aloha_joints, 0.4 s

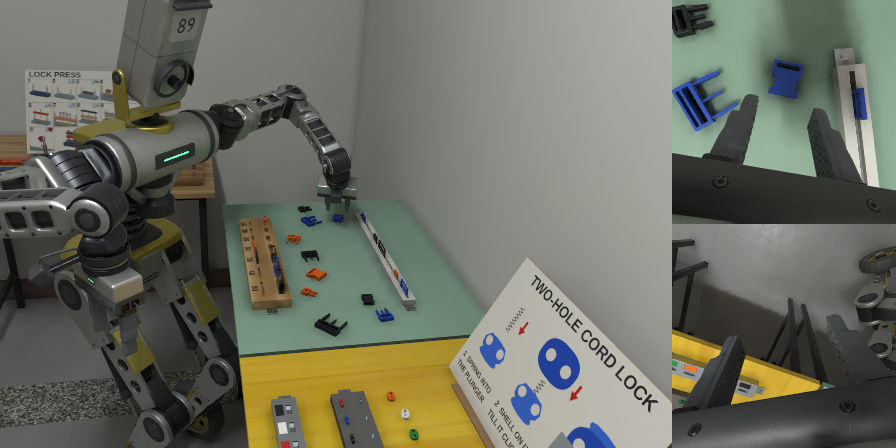R joints 138 77 -125 104 -78 99 -56, 381 -410 222, 0 0 -100, -98 17 0, 70. L joints 59 94 -78 124 -116 98 -33, 253 491 63, -20 46 -87, 91 42 1, 44. Torso joints 332. Base. Camera 995 -867 790, -43 78 -45, 86 51 7
[1.031, 1.644, -1.362, 2.159, -2.020, 1.713, -0.573, 0.40, 2.406, 1.344, -2.179, 1.808, -1.360, 1.736, -0.970, 0.64, 0.332, 0.000, 0.000, 0.000]

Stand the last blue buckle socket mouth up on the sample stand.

[0.992, 1.649, -1.395, 2.122, -2.053, 1.644, -0.585, 0.40, 2.406, 1.344, -2.179, 1.808, -1.360, 1.736, -0.970, 0.64, 0.332, 0.000, 0.000, 0.000]
